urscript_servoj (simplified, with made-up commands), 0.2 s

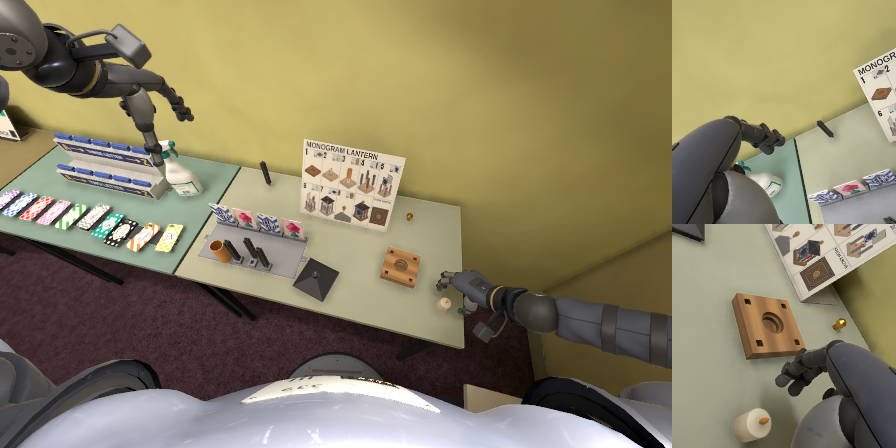R joints 36 79 -93 118 0 -21 66, 339 -299 82, 0 0 -100, 87 50 0, 57, tips 15 11 124, 24 83 126, 6 82 125, -10 40 67, -21 39 60. L joints 65 66 -36 124 69 -97 46, 477 297 477, 0 0 -100, -100 0 0, 96, tips 15 12 123, 23 -106 124, 6 -106 125, -10 -41 66, -21 -39 60. Torso joints 787. Base. Camera 120 3 757, 55 2 -83, 4 -100 0
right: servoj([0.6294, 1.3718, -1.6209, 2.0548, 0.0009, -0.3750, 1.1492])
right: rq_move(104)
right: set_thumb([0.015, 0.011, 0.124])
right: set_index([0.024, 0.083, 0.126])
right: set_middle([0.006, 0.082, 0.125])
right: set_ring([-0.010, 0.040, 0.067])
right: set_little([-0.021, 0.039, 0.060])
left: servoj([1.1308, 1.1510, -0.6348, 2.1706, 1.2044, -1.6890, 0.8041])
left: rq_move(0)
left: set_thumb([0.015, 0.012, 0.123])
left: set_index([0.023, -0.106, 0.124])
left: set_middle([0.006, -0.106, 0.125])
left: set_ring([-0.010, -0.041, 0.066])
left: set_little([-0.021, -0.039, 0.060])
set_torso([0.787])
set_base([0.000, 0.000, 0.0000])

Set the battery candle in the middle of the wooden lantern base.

right: servoj([0.5726, 1.3247, -1.5925, 1.9928, -0.0733, -0.3617, 1.2056])
right: rq_move(124)
right: set_thumb([0.015, 0.015, 0.124])
right: set_index([0.024, 0.079, 0.126])
right: set_middle([0.006, 0.078, 0.125])
